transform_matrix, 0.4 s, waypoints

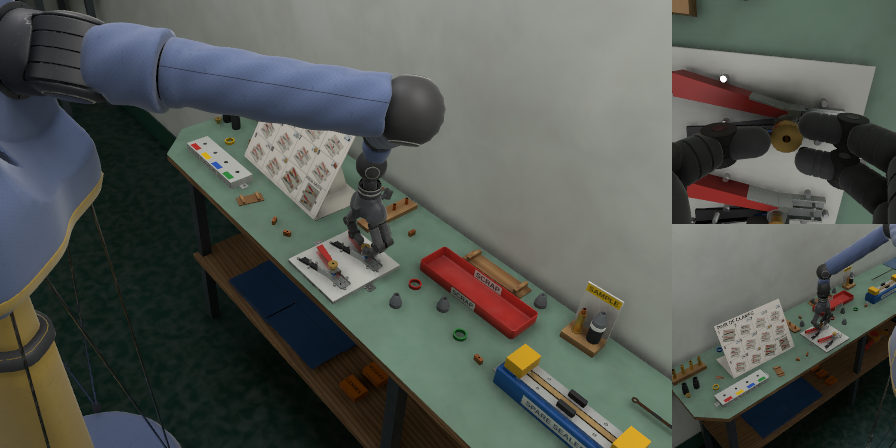R 479 -697 52, 0 0 -100, -62 -79 0, 19, tips 0 -22 159, 15 20 160, -15 20 160. Base. Camera -801 -862 1163, 77 15 -63, 21 -98 2
matrix: 0.787 -0.616 -0.005 0.479 -0.616 -0.787 0.005 -0.697 -0.007 -0.001 -1.000 0.052; gripper: 0.019; thumb: 0.000 -0.022 0.159; index: 0.015 0.020 0.160; middle: -0.015 0.020 0.160
base: 0.000 0.000 0.000

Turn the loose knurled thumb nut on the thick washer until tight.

matrix: 1.000 -0.026 -0.009 0.478 -0.026 -1.000 0.002 -0.697 -0.009 -0.002 -1.000 0.052; gripper: 0.009; thumb: 0.000 -0.017 0.159; index: 0.015 0.015 0.160; middle: -0.015 0.015 0.160
